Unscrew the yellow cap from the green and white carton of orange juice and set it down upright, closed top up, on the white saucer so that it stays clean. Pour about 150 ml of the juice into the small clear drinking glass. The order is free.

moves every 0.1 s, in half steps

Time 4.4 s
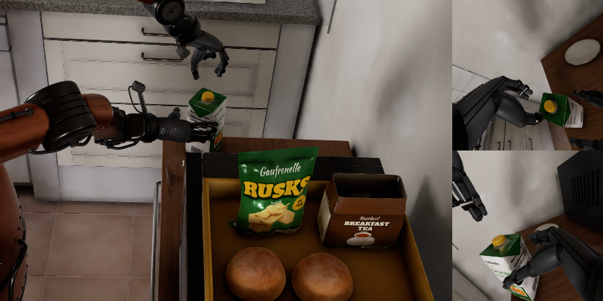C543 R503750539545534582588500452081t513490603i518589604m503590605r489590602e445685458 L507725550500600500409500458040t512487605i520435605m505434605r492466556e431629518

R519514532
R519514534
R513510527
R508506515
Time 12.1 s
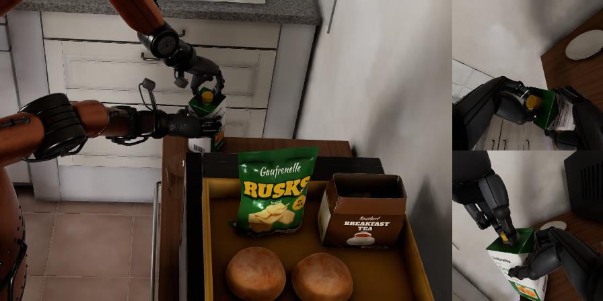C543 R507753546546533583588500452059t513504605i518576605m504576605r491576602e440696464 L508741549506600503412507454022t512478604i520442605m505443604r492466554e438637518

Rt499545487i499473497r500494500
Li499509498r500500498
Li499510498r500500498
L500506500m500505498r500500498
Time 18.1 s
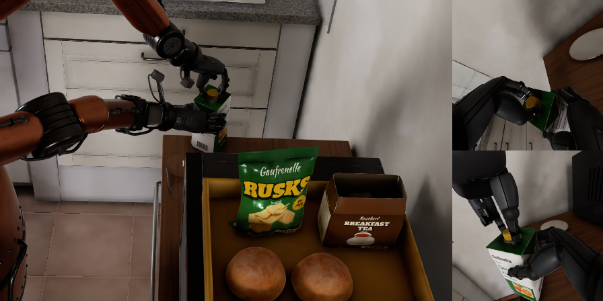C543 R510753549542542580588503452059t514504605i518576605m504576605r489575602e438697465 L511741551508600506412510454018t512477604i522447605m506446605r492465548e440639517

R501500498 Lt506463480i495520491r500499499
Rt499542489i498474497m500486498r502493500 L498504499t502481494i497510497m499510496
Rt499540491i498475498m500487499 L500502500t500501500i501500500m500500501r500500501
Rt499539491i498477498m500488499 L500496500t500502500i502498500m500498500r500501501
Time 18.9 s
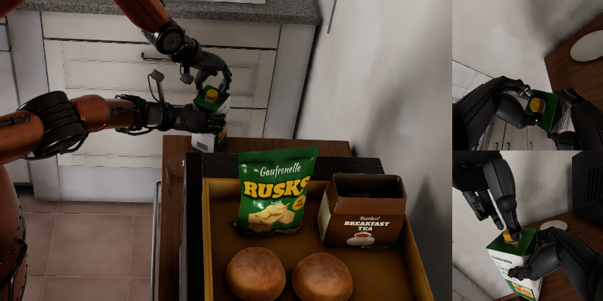C543 R509753548542543580588502452059t513504605i518575606m504576606r490575602e439696464 L511738551507600506412509454039t512487604i521436605m506434605r492466551e439637516

R494488490496500503500t501545488i499473497 L496472494496500503500t500500501i499498500r500500505
R492488485495502502500t501545487r501493500 L493474487495500506500i499500500m500501500
R489488478493502501500t503545487 L488480485493500510500m500501500r500500502
R490490479493500501500 L489486486494500508500
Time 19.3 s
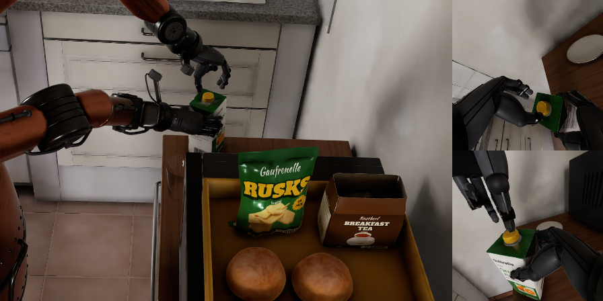C543 R508752545542547578588502452059t508504604i518575606m503576606r490576602e441690462 L509733548502600502411503454038t512486605i520435605m505435605r492466555e436634515

R492492485495500502500t506544489 L492492489495500506500r500500501
R495494493 L496496495
R497492496t508543490i499475497
Rt508542490i499476497m500486498r501493500
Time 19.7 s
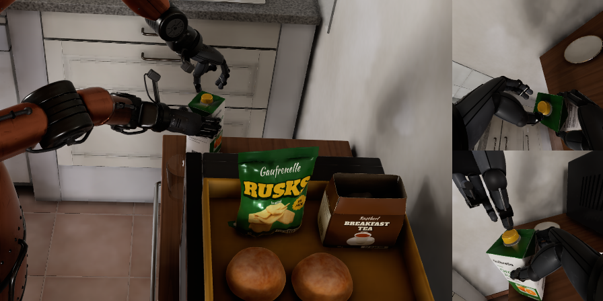C543 R507752543541549577588502452059t509504604i518575606m503576606r490576602e443688461 L509732548500600500411500454038t512486605i520435605m505435605r492466555e436633514

Rt508541491i498477498m500487498
hold
hold
R498494499
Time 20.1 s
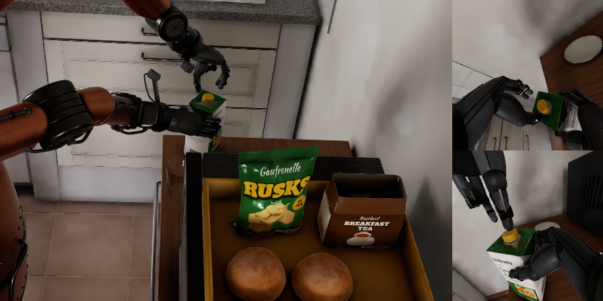C543 R507752543541549577588502452059t511504604i516575606m503576606r490575602e443687461 L509732548500600500411500454038t512486605i520435605m505435605r492466555e436633514

R498492499t507543489i500475497m501487498r501493500 L496498498
hold
Rt507544488i500474496m501486497r501492500
Rt506546487i500473496
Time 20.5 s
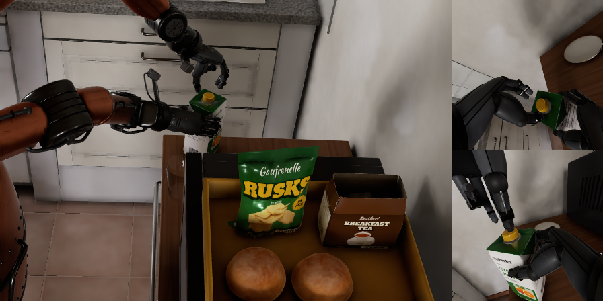C543 R507751543541549577588502452059t513504604i517575606m503575605r489575601e443687461 L509732547500600500411500454038t512486605i520435605m505435605r492466555e436633514

hold
R498498499502500496500t504540491i500477498m501489498r501494500
R498500499505500496500t503535494i500481499m501490499
R498504499505500496500t503531496i500483499m501492499r501495501
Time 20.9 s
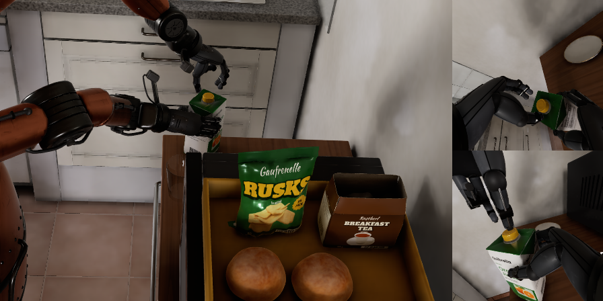C543 R507752543542547577588501452059t513503605i517575606m503576606r489574601e442688461 L509732547500600500411500454038t512486605i520435605m505435605r492466555e436633514

R498504499505500496500t503528496i499484499
R496506498505500496500t503528497r501496500
R498502499t504535494i499481499m501490499r501495500
R498504499t504545489i500474497m501487498r501493500
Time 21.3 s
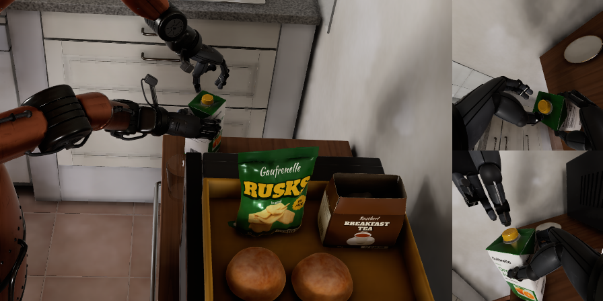C543 R507753543544544578588500452060t513503604i517575606m503575606r489575602e442690462 L508732547500600500411500454038t512486605i520435605m505435605r492466555e436633514

R498506499t504547488
R498506499t504548486i500472496m500485498
Rm500485497
hold
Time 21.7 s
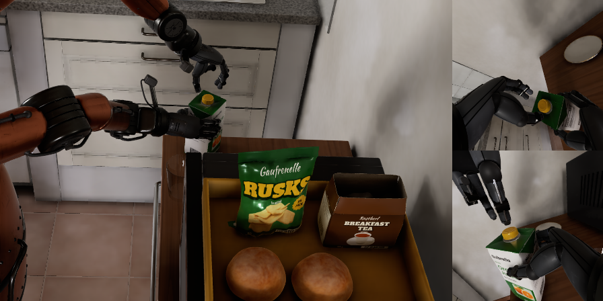C543 R507753544544544578588499452059t516504605i517575606m503575605r490574602e442691462 L508732547500600500411500454038t512486605i520435605m505435605r492466555e436633514

Rt501547485i499471495
Rt500542489i499474497m501487498
Rt498535493i500479498m501489498r500495500 L498504499t501496500i499502500m500502500
Rt497531495i500481499m500491499r500496500 L499512497504500497500t501486497i499506499m500506498r500500498
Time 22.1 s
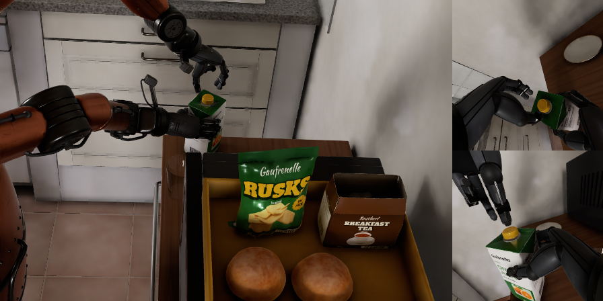C543 R507753544544544579588499452059t516503604i518575606m504575605r490574602e442691462 L508733547500600500411500454035t513484605i520436605m505436605r492466555e436633514

Rt496528496i500483499m500492499 L499520497505500496500t501494499i500503500m500503500r500500499
Rt496527497i499485499r501497500 L498530495505500494500t500502500i500501500m500501500r500500501
L497532496505500494500r500500501
Rt498540491i499478497m500489498r501495500 L499526497i500499500
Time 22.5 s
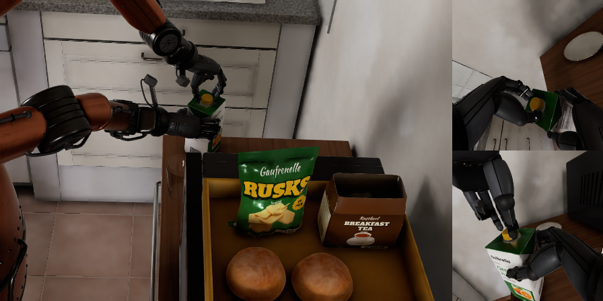C543 R507753544543544579588500452060t515502604i517574606m503575605r490574602e442691462 L508739547505600504412506454031t513482604i520439605m505438605r492466555e438635514

Rt499548486i499473496m500486497r500494500 L499520497
Rt500549486 L501512498
Ri500473496
Rt499548486m501486498 L500504500
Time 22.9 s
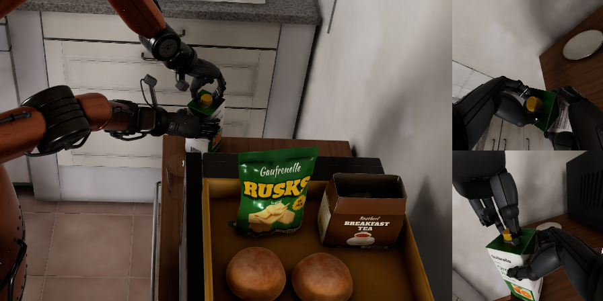C543 R507753544543544579588500452059t514503604i518574606m503574605r490573602e442691462 L508741547505600504412506454033t513484604i520438605m505438605r492466555e439637514

Rt498544489i500475497m501487498r501494500
Rt497538492i499479498m500489498r501495500 Lt500499500
Rt497533495i499482499m500490499r501496500
Rt498517499i499491500m500495499r500498500 L501496498t500501500i500498500m500497500
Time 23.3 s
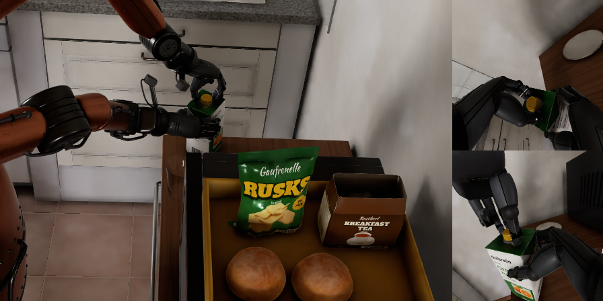C543 R507753544544544579588500452060t514502604i518574606m504575605r490574602e442691462 L508741547504600504412506454033t513484604i520438605m505438605r492466555e439637515

R499504497t501500500i500499500m500499500r499500500 L500484500
R499502497t500498500i500502500m500502500r500502500 L499470502
Rt500497500i500504500m500504500r500504500 L499462506498500504500
Rt499490499i500509500m500510500r500510500 L500466509495500506500
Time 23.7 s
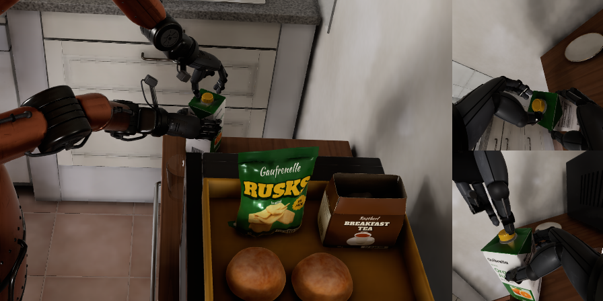C543 R507753543543544578588500452068t514497604i518578606m504578605r490577602e442691462 L508735547503600503411504454036t513485604i520436605m505436605r492466555e437634514

Rt499489498i500512498m500513499r500509500 L501474512493500505500
Rt499494499i500507499m499506499r500508500 L501484512495500504500
Rt499501501i499501500m499501500
R500498500503500499500
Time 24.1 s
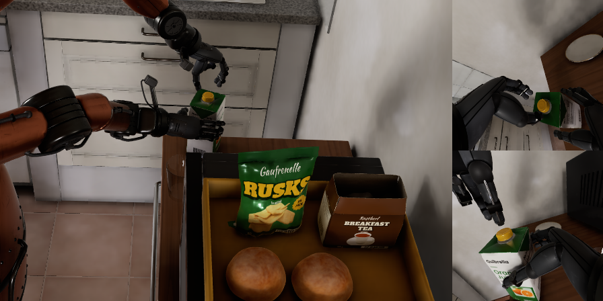C543 R507754543543544579588500452081t513490603i518587605m503586605r490586602e442691462 L508732549500600500411500454036t513485604i520436605m505435605r492466555e435633515

R500498500506500496500
R499496502513500493500t500502501
R498496504519500489500
R500494504524502488500
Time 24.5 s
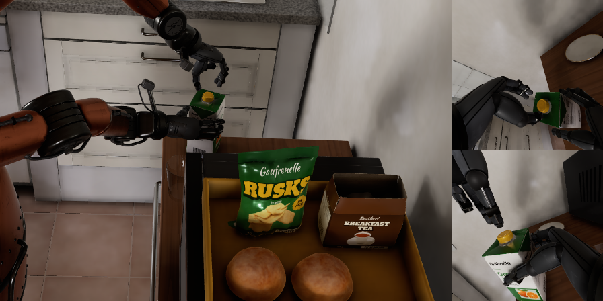C543 R507753544546533583587500451080t513493604i517586605m503586605r490586602e442693462 L508732549500600500411500454036t513485604i520436605m505435605r492466555e435633515

R501496503525502486500
R498494504525502486500
R498496504525502486500
R498496504522502489500
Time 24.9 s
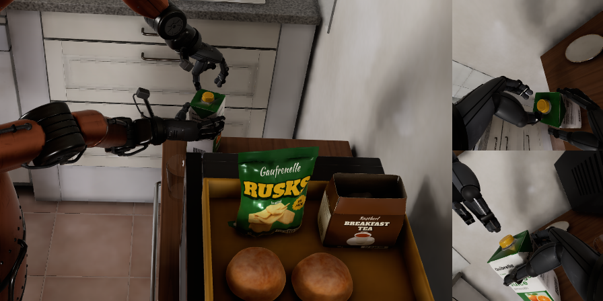C543 R507751545550512586587500450080t513493604i517586605m503586605r490586602e439701463 L508732549500600500411500454036t513485604i520436605m505435605r492466555e435633515

R498496504516500490500
R499496502510500494500
hold
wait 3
R500500500
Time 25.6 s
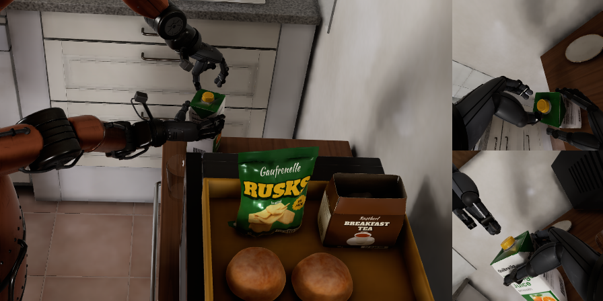C543 R507750545550505586586500450080t513493604i517586605m503586605r490586602e437705464 L508732549500600500411500454036t513485604i520436605m505435605r492466555e435633515

R500502500
hold
hold
hold
R501498503t500513500i500488500m500489500r500487500
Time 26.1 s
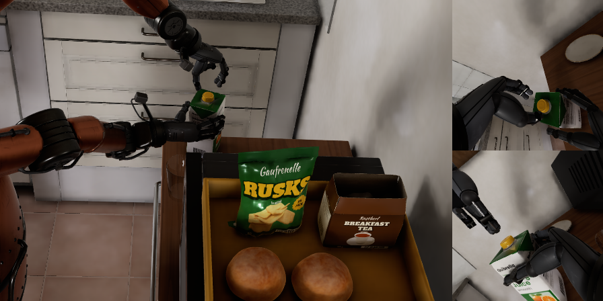C543 R507751545550505586586500450080t513493604i517586605m503586605r490586602e437705464 L508732549500600500411500454036t513485604i520436605m505435605r492466555e435633515

Rm500488500
Ri500490500m500489500r500488500
Rt500506501i500499501m500499500r500499500
Rt501525500i500490501m500496500r500496500
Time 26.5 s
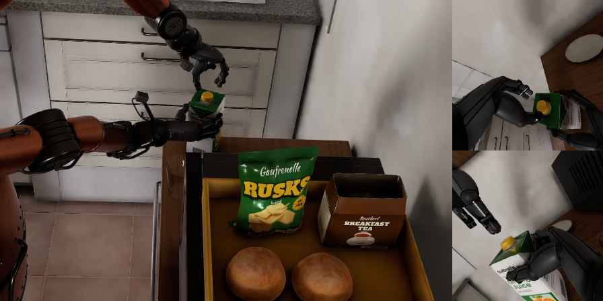C543 R508751546550505586586500450066t513499604i517577606m503577606r490578602e436706464 L508732549500600500411500454036t513485604i520436605m505435605r492466555e435633515

Rt502543494i500479499m500490499r500494500
Rt503547490i500474498m501487498r500492500
R498500499t502546489i499474497m501486498
R498504499m500486498r500491500
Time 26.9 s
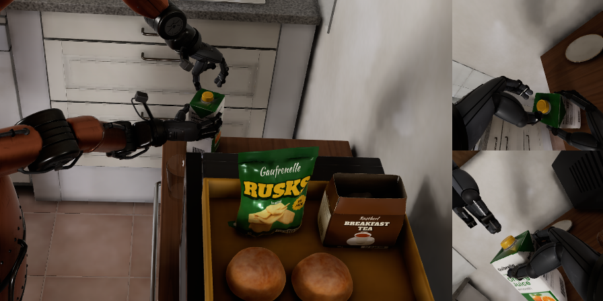C543 R507751546550505586586500450060t514503605i518576606m503576605r490577602e436706464 L508732549500600500411500454036t513485604i520436605m505435605r492466555e435633515

R501506498
hold
R499506497
hold
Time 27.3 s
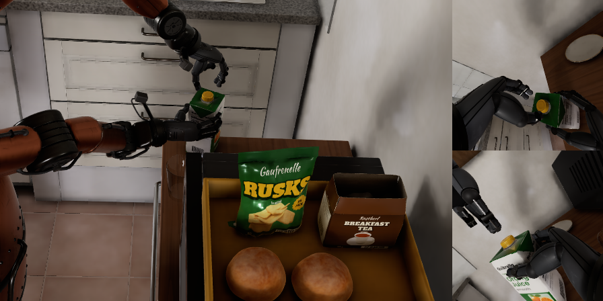C543 R507751546550505586586499450060t515503605i517575606m503576605r489576602e436707464 L508732549500600500411500454036t513485604i520436605m505435605r492466555e435633515

hold
L500508500504500497500t500499500
Rt499546488 L500518500505500496500t500494499i500502500m500502500
L500528500507500495500t500499500i500500501m500500501
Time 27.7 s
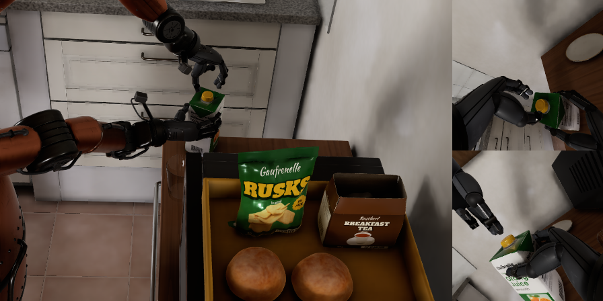C543 R507751546550505586586500450060t516503605i517575606m503575605r489576602e436707465 L508734549502600502411503454035t513484604i520436605m505436605r492466555e436634515

L498534499508500493500t500493499i500503500m500503500r500500499
Rt497545488i500475497r501492500 L498528499t500502500i500501500m500501500r500500501
L500516500r500500501
Lt500504501
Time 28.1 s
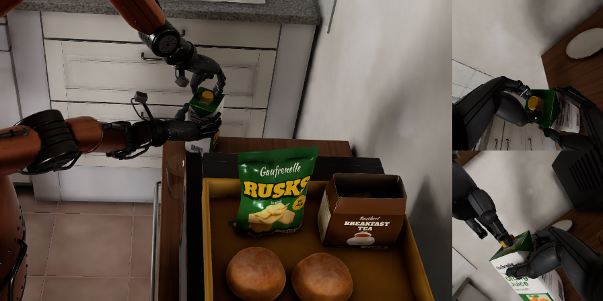C543 R507751546550505586586500450060t516503605i517575606m503575605r490575602e436707465 L508740549505600506412507454031t513482604i520438605m505438605r492466556e439637515

hold
Rt496546488
Lr500500499
hold
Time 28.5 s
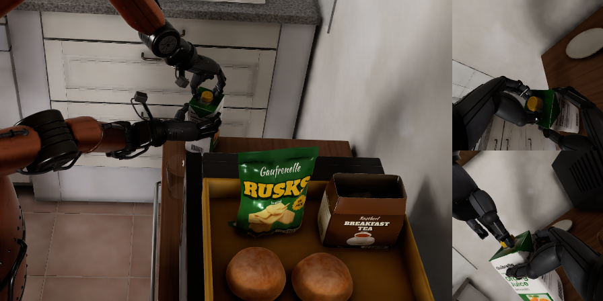C543 R507751546550505586586500450060t516503605i517575606m503575605r490575602e436707465 L508740549505600506412507454034t513484605i520438605m505437605r492466556e439637515

hold
Rt495546488m501488499r501493500 L502500501
hold
L503500499
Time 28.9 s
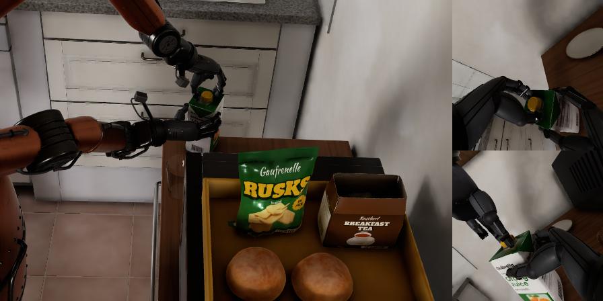C543 R507751546550505586586500450060t515503605i518575606m503575605r490575602e436707465 L508740549505600506412507454034t513484605i520438605m505437605r492466555e439637516

L503500499
hold
Rt495546488i500476497
R502504496
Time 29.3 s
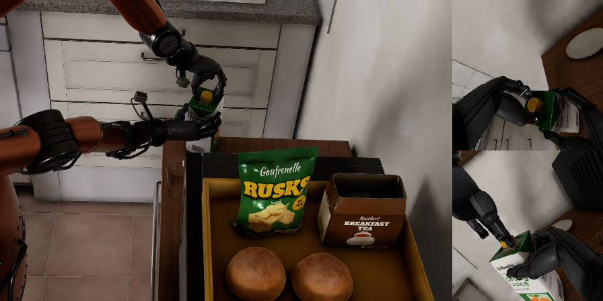C543 R507751546550505586586500450060t515502605i518574606m504575605r490576602e436707465 L508740549505600506412507454034t513484605i520438605m505437605r492466555e439637515

R503500495 L501498498496500498500
R503496495498500499500 L502498496495500497500
R503492495
R502492496
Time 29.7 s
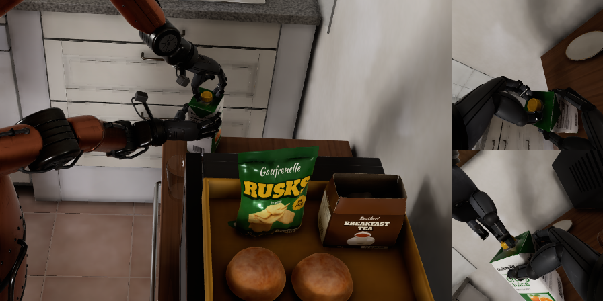C543 R507750546550505586587500450060t512502605i518574606m503575605r490576602e437705464 L509740549506600503412507454034t513484605i520438605m505437605r492466555e438637517

R502492496
hold
hold
R499496497499500497500
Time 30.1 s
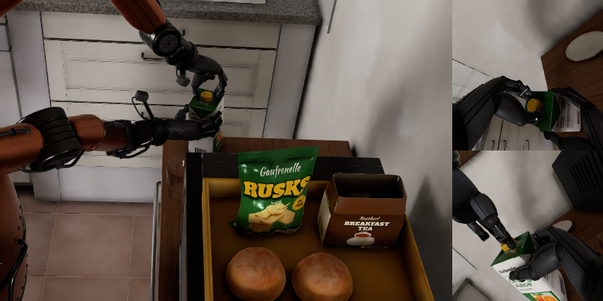C543 R508750546550505586586500450060t509502605i518574606m503575605r490577602e437705464 L509740549506600503412507454034t513484605i520438605m505437605r492466555e438637517

Rt503546489i499477498r501492500
hold
hold
Rt505546489
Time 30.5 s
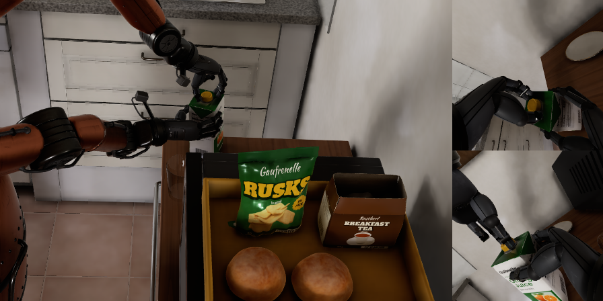C543 R508750545550505586586500450060t508503605i517574606m503576605r490577602e437705464 L509740549506600503412507454034t513484605i520438605m505437605r492466555e438637517

hold
L496498498
Rt507546489r500492500
hold
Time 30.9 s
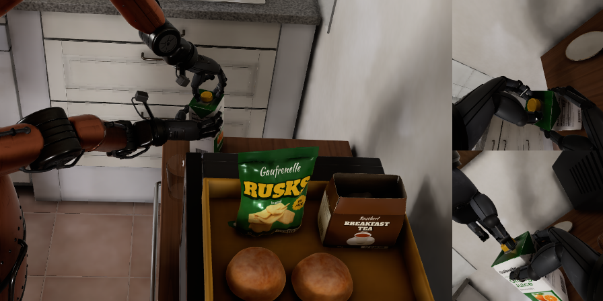C543 R508750545550505586586499450060t508503605i517574606m503576605r490577602e437705464 L509740549506600503412507454034t513484605i520438605m505437605r492466555e438636517

hold
R499494502503500504500 L496496498
R497488501505500507500t508546489 L496494498
R498486499507500508500 L496494498
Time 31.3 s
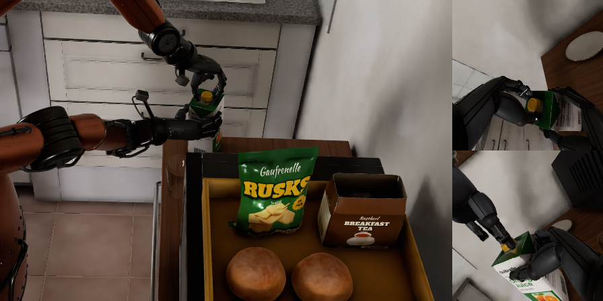C543 R507750546550505586587502450060t509503605i517574606m503576605r489577602e438703464 L508739549506600503412507454034t513484605i520438605m505437605r492466555e437636517

R501486498505500507500
R501492498
R501492498
Rt508546488
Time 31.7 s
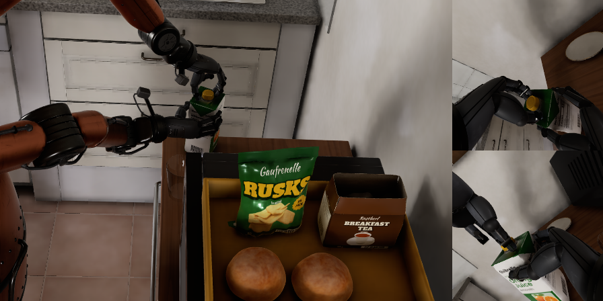C543 R508748546550506587586506450060t510503605i517574606m503576605r489577602e439701463 L508739548506600503412507454034t513484605i520438605m505437605r492466555e437636517

hold
L498500499
R498494499
Rt509546488i500476497m500487498r500492500 Lt499493500i500506500m500506500
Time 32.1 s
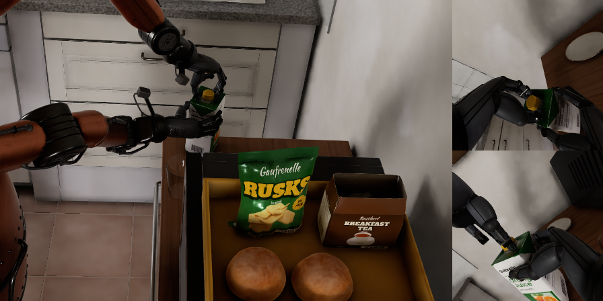C543 R508748546550505587586506450060t511503605i517575606m503576605r489577602e439701463 L508739548506600503412507454034t513484605i520438605m505437605r492466555e437636517

L498502499502500501500t499487500i500512500m500512500
L500504500503500504500t500490500i500509500m500509500
Lt501489497i499504498m500503498
Lt503476490i498509496m499507495r500500498
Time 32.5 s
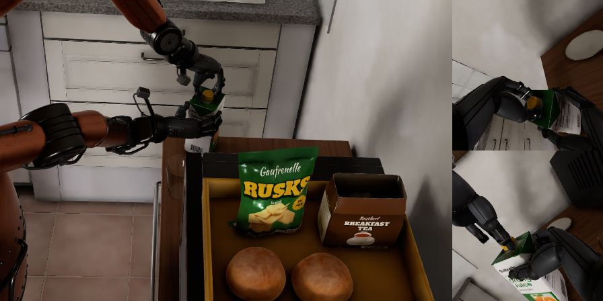C543 R507748546550505587586506450060t511503605i517575606m502576605r489577602e439701463 L509739549504600504412506454022t513479605i520444606m505445606r492466555e438636516

Lt505463480i497516493m499514492
Lt505462479i498519492m499516491r500500497
Lt505463480i497523491m500519491
Rt510546488 Lm500520491r500500498
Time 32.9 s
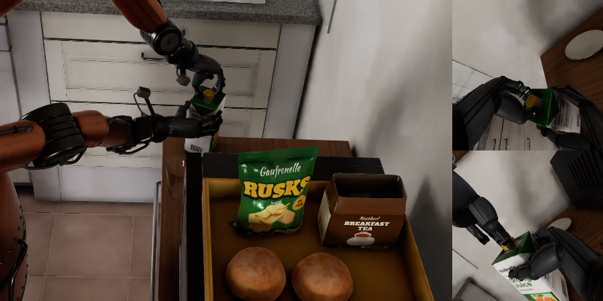C543 R508748546550505587586506450060t511503605i517575606m502576605r489577602e439701463 L508739549504600504411505454018t513474603i520443605m505444604r492466552e438636516

Lr500500498
Lm498519491r500500498
L498502499501498498500
L498504499502486496500t504462479i502524490r500500498
